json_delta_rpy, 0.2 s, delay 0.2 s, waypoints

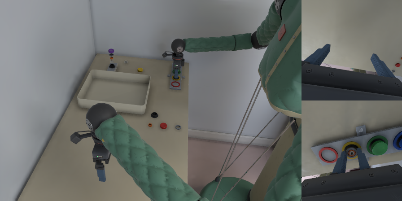R 497 -526 838, -5 0 -100, 0 -100 0, 28. L 716 368 1075, 0 0 -100, 0 -100 0, 110. Base. Camera 542 867 1803, 6 -75 -65, -99 -12 4

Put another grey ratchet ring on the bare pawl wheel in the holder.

{"right": {"position": {"x": -2.0, "y": -0.3, "z": -1.2}, "rotation": {"roll": -0.2, "pitch": -2.4, "yaw": 0.0}, "grip": 0.14}, "left": {"position": {"x": -0.3, "y": 0.9, "z": -0.1}, "rotation": {"roll": 0.0, "pitch": -0.1, "yaw": 0.0}}}
